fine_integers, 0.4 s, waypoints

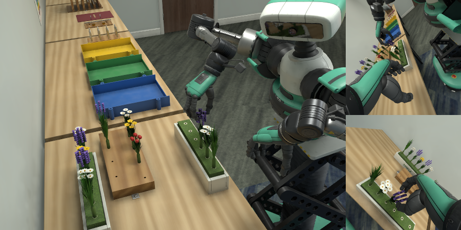R 408 -13 217, 0 0 -100, 94 33 0, 35, tips 15 21 124, 24 71 125, 7 71 125, -10 43 56, -22 42 51. L 308 288 230, 1 0 -100, -25 97 -1, 68, tips 15 -5 124, 21 -88 125, 4 -88 126, -13 -89 121, -27 -88 109. Base. Camera 679 899 807, -16 -83 -53, -97 22 -5
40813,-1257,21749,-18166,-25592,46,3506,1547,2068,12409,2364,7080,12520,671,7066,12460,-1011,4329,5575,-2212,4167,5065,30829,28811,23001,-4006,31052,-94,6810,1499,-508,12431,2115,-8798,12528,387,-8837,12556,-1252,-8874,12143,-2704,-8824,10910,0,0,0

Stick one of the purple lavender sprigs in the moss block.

40833,-1249,21614,-18173,-25592,39,3837,1547,1968,12409,2386,7307,12508,675,7294,12454,-1041,4266,5601,-2165,4174,5097,30838,28811,22995,-4005,31054,-95,6835,1502,-492,12429,2111,-8863,12525,390,-8854,12558,-1250,-8891,12143,-2700,-8829,10907,1,-6,2
